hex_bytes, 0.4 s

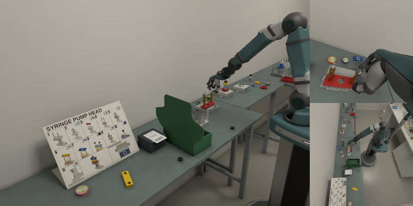R 332 535 1393, -22 97 -6, -36 -3 93, 15, tips 17 26 106, 17 68 108, 7 44 74. Base. Camera 763, -2 39 92, 100 4 0

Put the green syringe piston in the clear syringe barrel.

6AE8B57A15F68077CEC047EF7BC8017F183D803800800800800800800
